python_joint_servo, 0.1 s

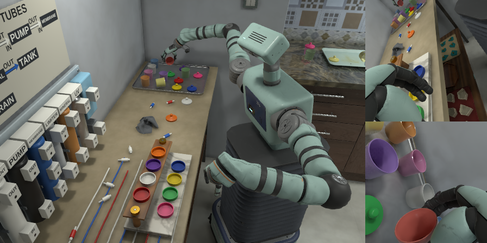R joints 91 128 -108 77 137 -39 -37, 326 -768 954, -3 -33 -94, 99 -10 1, 47, tips 12 9 105, 20 69 105, 6 69 105. L joints 46 93 -19 103 161 -99 -30, 431 333 1003, 0 0 -100, -4 100 0, 43, tips 13 -11 104, 20 -67 105, 5 -67 105. Torso joints 179. Base. Camera 689 925 1727, -21 -78 -59, -97 26 0
right.servo_j([1.581, 2.233, -1.883, 1.338, 2.397, -0.676, -0.651])
right.gripper.move(0.047)
right.move_thumb(0.012, 0.009, 0.105)
right.move_index(0.020, 0.069, 0.105)
right.move_middle(0.006, 0.069, 0.105)
left.servo_j([0.797, 1.631, -0.335, 1.802, 2.806, -1.729, -0.532])
left.gripper.move(0.043)
left.move_thumb(0.013, -0.011, 0.104)
left.move_index(0.020, -0.067, 0.105)
left.move_middle(0.005, -0.067, 0.105)
torso.move(0.179)
base.move(0.000, 0.000, 0.000)

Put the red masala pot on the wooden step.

right.servo_j([1.495, 2.282, -1.751, 1.505, 2.312, -0.677, -0.456])
right.gripper.move(0.032)
right.move_thumb(0.014, 0.021, 0.104)
right.move_index(0.020, 0.062, 0.104)
right.move_middle(0.005, 0.063, 0.104)
left.gripper.move(0.044)
left.move_thumb(0.013, -0.011, 0.105)
left.move_index(0.020, -0.068, 0.105)
left.move_middle(0.004, -0.067, 0.105)
